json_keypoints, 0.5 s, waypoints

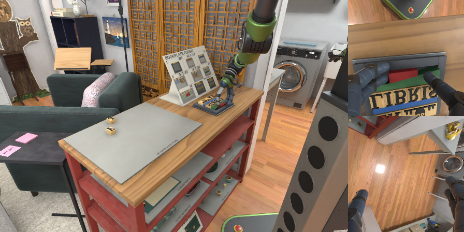R 411 -330 221, 59 -19 -78, 75 -24 62, 126, tips 0 -75 146, 12 74 147, -12 74 147. L 483 194 42, -13 13 -98, -55 82 18, 58, tips 0 38 146, 12 -36 147, -12 -38 146. Base. Camera -530 543 527, 87 -7 -48, -8 -100 0
{"right": {"points": [340.6, -307.0, 315.3, 356.9, -312.3, 175.8, 465.8, -347.8, 266.5], "thumb": [0.0, -74.9, 145.6], "index": [11.5, 73.7, 146.7], "middle": [-11.5, 73.7, 146.7]}, "left": {"points": [499.2, 178.2, 159.8, 462.0, 225.8, 48.9, 504.7, 161.7, 34.7], "thumb": [0.0, 38.4, 145.7], "index": [11.5, -36.0, 146.7], "middle": [-11.5, -37.9, 146.3]}, "base": [0.0, 0.0, 0.000]}

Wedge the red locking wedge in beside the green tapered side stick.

{"right": {"points": [340.9, -307.0, 315.3, 357.1, -312.2, 175.8, 466.1, -347.7, 266.3], "index": [11.5, 73.6, 146.8], "middle": [-11.5, 73.6, 146.8]}, "left": {"points": [477.7, 181.3, 217.9, 447.4, 245.4, 101.1, 521.3, 138.1, 95.9], "thumb": [0.0, 64.0, 145.9], "index": [11.5, -62.9, 145.9], "middle": [-11.5, -63.2, 147.0]}, "base": [-0.1, 0.1, 0.000]}
